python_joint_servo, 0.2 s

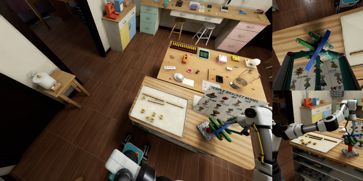R joints 131 61 -104 85 101 -105 -31, 621 -495 204, -4 -3 -100, 59 80 -5, 13, tips 0 -18 199, 9 6 197, -7 6 198. Torso joints 192. Base. Camera 220 22 932, 41 25 -88, 50 -87 -1
arm.servo_j([2.283, 1.072, -1.810, 1.481, 1.767, -1.840, -0.534])
arm.gripper.move(0.013)
arm.move_thumb(0.000, -0.018, 0.199)
arm.move_index(0.009, 0.006, 0.197)
arm.move_middle(-0.007, 0.006, 0.198)
torso.move(0.192)
base.move(0.000, 0.000, 0.000)

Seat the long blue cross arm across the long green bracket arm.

arm.servo_j([2.275, 1.083, -1.812, 1.491, 1.757, -1.833, -0.543])
arm.gripper.move(0.000)
arm.move_thumb(0.000, -0.005, 0.195)
arm.move_index(0.011, 0.000, 0.197)
arm.move_middle(-0.007, -0.004, 0.196)
